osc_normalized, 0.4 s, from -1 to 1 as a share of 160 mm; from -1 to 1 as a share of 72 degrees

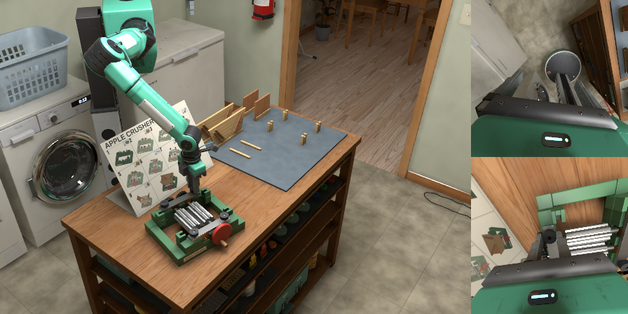R 199 -746 110, 0 0 -100, 44 -90 0, 28. L 352 278 429, -1 0 -100, 0 -100 0, 110. Base. Camera 70 -2018 1138, 18 80 -58, 98 -22 0

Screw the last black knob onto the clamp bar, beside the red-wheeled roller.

[0.002, 0.001, 0.000, -0.002, 0.005, -0.689, 0.68, 0.000, 0.000, 0.000, 0.000, 0.000, 0.000, -1.00, 0.000, 0.000, 0.000]
